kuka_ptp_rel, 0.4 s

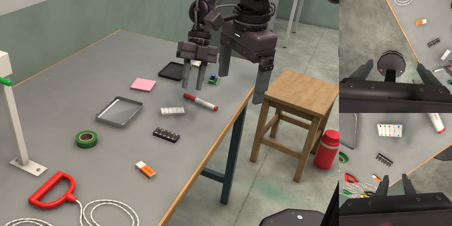R joints 34 85 -39 116 -63 3 40, 451 -314 144, 29 33 -90, -95 25 -21, 33. L joints 144 -9 -140 84 -33 58 -171, 510 -32 309, 0 0 -100, 0 -100 0, 110. Torso joints 757. Camera 930 468 655, -38 -74 -56, -90 44 4

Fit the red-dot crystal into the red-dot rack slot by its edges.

R: PTP_REL {A1 26.71, A2 -22.87, A3 -24.43, A4 -19.28, A5 -17.81, A6 -10.93, A7 -21.34}
L: PTP_REL {A1 0.19, A2 0.16, A3 0.15, A4 0.33, A5 -0.08, A6 -0.14, A7 0.07}
